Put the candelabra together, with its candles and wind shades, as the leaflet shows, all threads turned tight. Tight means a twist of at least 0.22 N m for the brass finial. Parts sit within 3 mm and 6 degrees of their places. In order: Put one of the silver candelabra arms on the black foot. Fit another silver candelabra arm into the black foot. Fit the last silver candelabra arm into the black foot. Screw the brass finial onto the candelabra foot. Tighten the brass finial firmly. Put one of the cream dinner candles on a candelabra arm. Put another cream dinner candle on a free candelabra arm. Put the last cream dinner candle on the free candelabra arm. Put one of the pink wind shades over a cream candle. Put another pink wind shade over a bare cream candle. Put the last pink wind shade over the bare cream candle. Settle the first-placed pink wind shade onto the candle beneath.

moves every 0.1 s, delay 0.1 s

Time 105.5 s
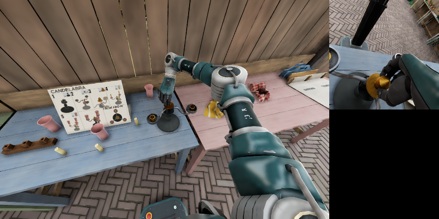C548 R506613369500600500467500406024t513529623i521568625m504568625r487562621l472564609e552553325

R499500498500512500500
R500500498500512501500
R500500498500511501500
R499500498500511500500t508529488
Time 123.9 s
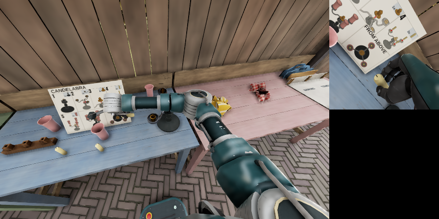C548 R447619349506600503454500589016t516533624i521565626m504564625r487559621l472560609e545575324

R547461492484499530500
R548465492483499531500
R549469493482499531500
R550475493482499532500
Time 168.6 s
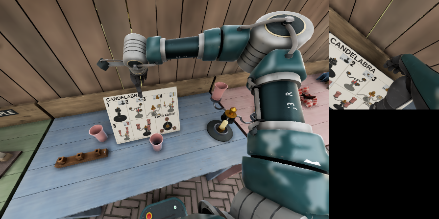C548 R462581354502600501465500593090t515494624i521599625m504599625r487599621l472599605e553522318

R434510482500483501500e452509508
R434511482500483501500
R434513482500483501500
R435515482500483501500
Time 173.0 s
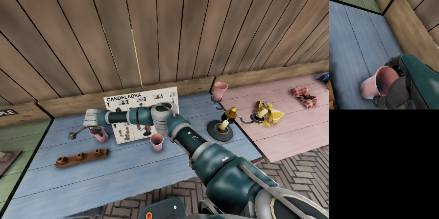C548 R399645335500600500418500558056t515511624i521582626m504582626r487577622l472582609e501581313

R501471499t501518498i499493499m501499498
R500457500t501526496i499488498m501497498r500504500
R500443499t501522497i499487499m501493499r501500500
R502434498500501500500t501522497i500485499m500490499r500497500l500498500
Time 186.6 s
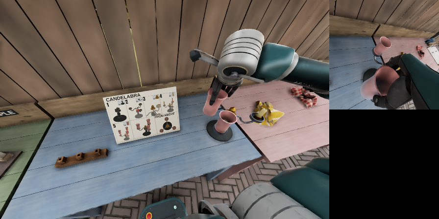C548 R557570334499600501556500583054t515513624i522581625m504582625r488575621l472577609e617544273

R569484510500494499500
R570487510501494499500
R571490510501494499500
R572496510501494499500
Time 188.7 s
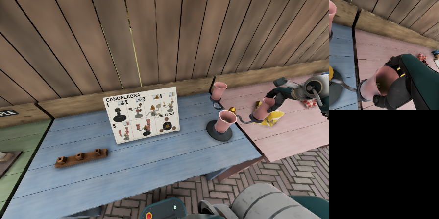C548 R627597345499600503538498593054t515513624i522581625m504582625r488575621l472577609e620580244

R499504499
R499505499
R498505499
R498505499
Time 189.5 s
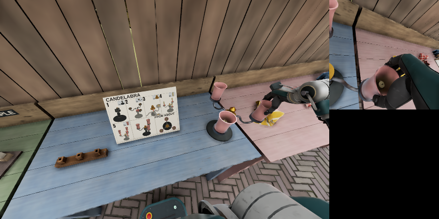C548 R627601345499600503538498593054t516513624i522581625m504582625r487575622l472577609e619581243

R499498499t501518498i499488499m500492499
Rt500507500i500495500m500497500r500499500
Rt500499500i500501500m500501500r500501500
R498497499t500499500i500501500m500501500l500502500e499504502
Rt500499500i500502500m500502500r500502500l500503500e499504502
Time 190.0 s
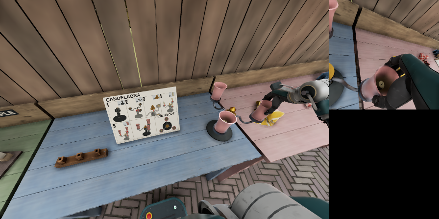C548 R627601345499600503538498593057t516511624i522583625m504583626r487576622l472577609e619581243

R499497499t500499500i500502500m500502500r500503500l500503500
Rt500495500i500505500m500505500r500507500l500506500
R499496499t500489500i499511500m500510500r500517500l500515498
R499492499t500485500i499514500m500514500r500520500l500518496
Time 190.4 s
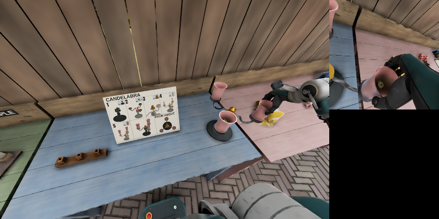C548 R627600345499600503538498593065t516508624i522587625m504587626r487581622l472583610e619582243

R499484499i499509500m500510499l500513496
R499470499t499495500
R499457499e503487513
R499450499e503484517
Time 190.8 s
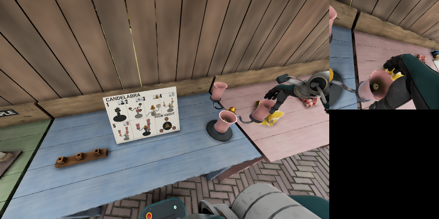C548 R627589345499600503538498593089t515494624i521599625m504599625r487599622l472599605e620578246

R499451499e503482518
R499463499e502486514
R499477499
R499489499
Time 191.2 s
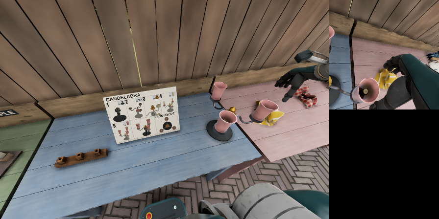C548 R627574345499600503538498593089t515495624i521599625m504599625r487599622l472599605e621573252

hold
R499499499
hold
R498500500
R494500503
R488500508500501500500
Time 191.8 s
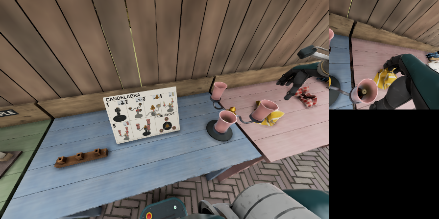C548 R627572346499600503538498593089t515495624i521599625m504599625r487599622l472599605e621571253

R479500517500503500500
R469502526500505499500
R459503536500506499500
R452505542499507500500
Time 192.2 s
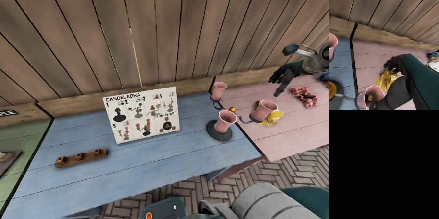C548 R619573352499600503541498591089t515495624i521599625m504599625r487599622l472599605e621566257

R449507545499507500500
R450510545500507500500e483458544
R451513543500507500500
R453515540500508500500
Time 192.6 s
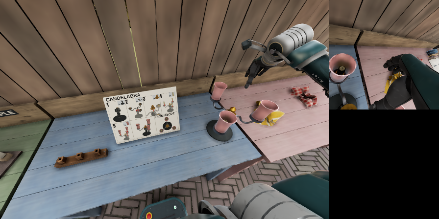C548 R599577371500600501550499587089t515495624i521599625m504599625r487599622l472599605e617549273

R461523533500506500500
R472526524500504500500
R486522511
R495515502501501500500
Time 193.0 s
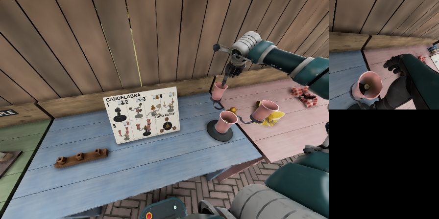C548 R583587386500600500558500582089t515495624i521599625m504599625r487599622l472599605e606539290

R499508497
hold
R499499499
hold
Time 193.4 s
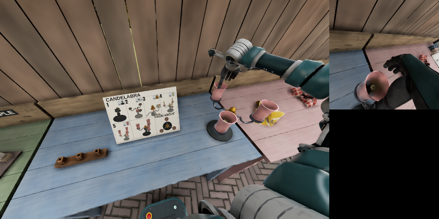C548 R582590386500600500558499581089t515495624i521599625m504599625r487599622l472599605e606540290

R499500499
R499504498
R499510498
R500518499
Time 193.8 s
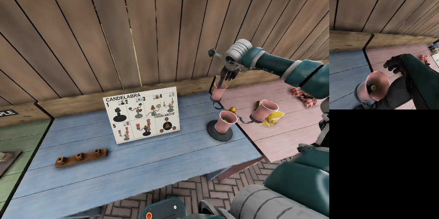C548 R582592386500600501558499581089t515495624i521599625m504599625r487599622l472599605e606540290

R500524499
R499522499
R499514498500500500500
R499506498
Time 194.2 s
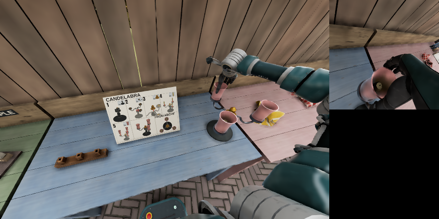C548 R582600386500600500558500581089t515495624i521599625m504599625r487599622l472599605e606542291

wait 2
R499499499
Rt500502500i500497500m500496500r500498500l500498501
R499498499t500508500i500491500m500491500r500492500l500494503
Rt500511500i500488500m500487500r500488500l501491504
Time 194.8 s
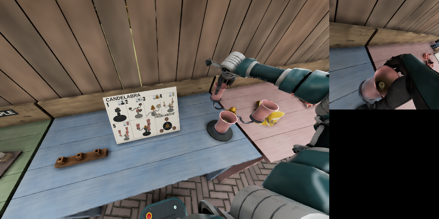C548 R582602386500600500558500581088t515495625i521598625m504598625r487599622l472599605e606543291

R499497498t500511500i500488500m500487500r500488500l501490503
R499497498t500510500i500488500m500488500r500488500l500489502
Rt500510500i500488500m500488500r500488500l500489500
R499498499t500499500i501500500m500495501l499495499
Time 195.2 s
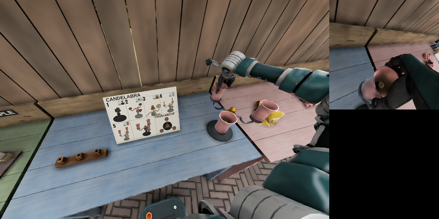C548 R582601386500600500558500581060t515508625i521583625m504583625r487584622l473584611e606542291

R499497498t500507500i500498500m500500499r500498500
R500497498t501517499i500494499m500498499
Rt501524497i499489498m500496498
Rt501521498i499488499m500493499
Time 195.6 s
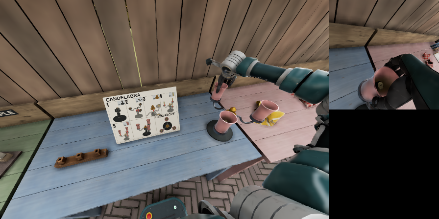C548 R582601386500600500558500581056t515511624i521582625m504583625r487578622l472579610e606542291

R499498498t501522497i499484498m500489498r500496500l500497500
hold
hold
R499500497501500500500
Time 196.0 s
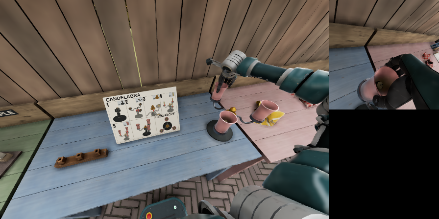C548 R582601386500600500558500581055t515512624i521582625m503582625r487575622l472577610e606542290

R498501496502500499500r501497499
R498501496
hold
hold
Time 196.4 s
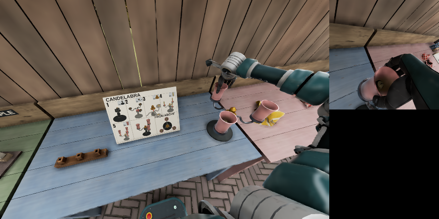C548 R582601385501600502558498581055t515512624i521582625m503582625r488574621l472576610e607543290

hold
R501500499
hold
R501500498
R500500498
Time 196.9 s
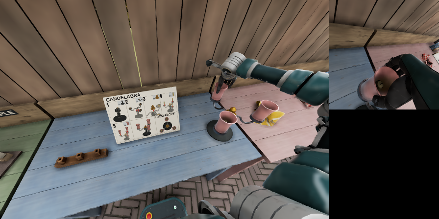C548 R582601386501600502558498581055t516512624i521581625m503582625r488574621l472576610e607543290

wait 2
Rt500511499i500492499m501495499r500499500
R500499498t499500500i500499500m500499500r500500501
R500498498t500499500i500501500m500501500r500501500l500501500
Rt500499500i500502500m500502500r500502500l500502500
R499497499t500499500i500502500m500502500r500503499l500503500
Rt500498500i500503500m500503500r500503500l500504500
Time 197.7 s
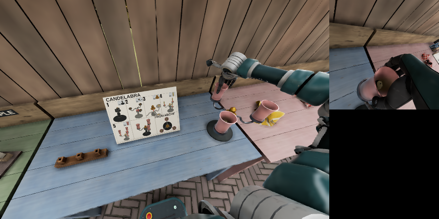C548 R583601385501600502558498581059t516509624i521583625m504583625r488575622l472577610e607543290

R498496499t500492500i499509500m500508500r500513500l501509500
Rt500487500i499513500m500513500r500519500l501514498
R499497498t500485500i500513501m500514500r500518500l500515496
Ri500509500r500513500l500512495
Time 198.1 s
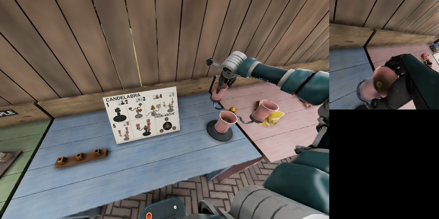C548 R582600386501600502558498581081t516499624i521595625m504594625r487592622l473591609e607543290

R499497499t500496500r500507500l499508496
R499496499
R499492499l499504498
R499485498
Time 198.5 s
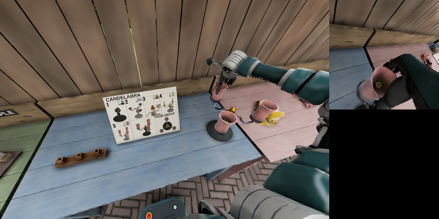C548 R582599386501600502558498581092t515492624i521598627m503601625r487601622l473598606e607543290

R499470498
R499457498
R499450499
R499452499
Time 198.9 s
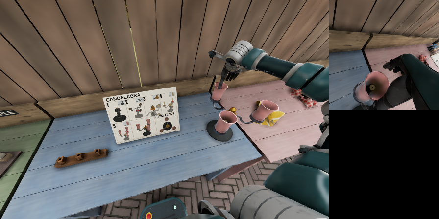C548 R582588385501600502558498581092t515492624i521597627m504601625r487601622l472599605e607541289

R499464499
R499478498
R500490498
hold
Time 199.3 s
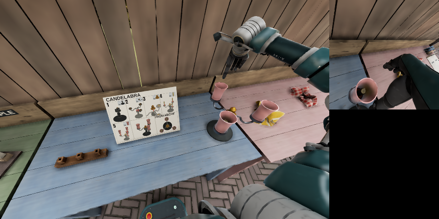C548 R583573386501600502558498581092t515492624i521597627m504601625r487601622l472599605e606537290

hold
hold
hold
hold
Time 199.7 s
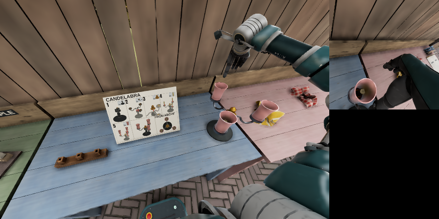C548 R583573386501600502558498581092t515492624i521597627m504601625r487601622l472600605e606536289

hold
hold
hold
hold
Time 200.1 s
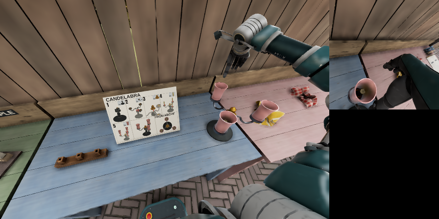C548 R583573386501600502558498581092t515492624i521597627m504601625r487601622l472600605e606537290

done
